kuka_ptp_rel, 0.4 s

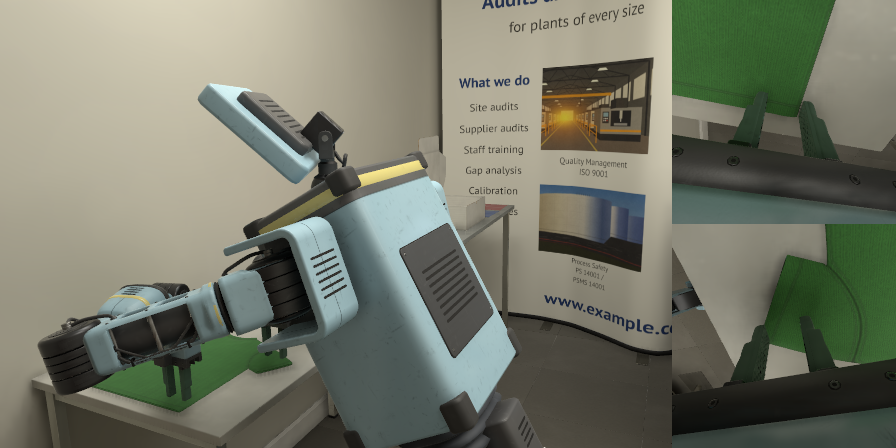R joints 104 34 -94 127 73 -87 2, 358 -107 38, 0 0 -100, 100 2 0, 34. L joints 99 39 -85 116 74 -90 -14, 431 149 34, -1 0 -100, -100 -1 1, 34. Torso joints 391. Base. Camera -468 976 616, 50 -85 -19, -87 -50 -4

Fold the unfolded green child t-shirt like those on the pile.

R: PTP_REL {A1 -1.07, A2 -0.07, A3 -0.79, A4 -0.59, A5 -1.52, A6 0.70, A7 -0.25}
L: PTP_REL {A1 -0.99, A2 -0.13, A3 -0.56, A4 -0.71, A5 -1.20, A6 0.90, A7 -0.38}
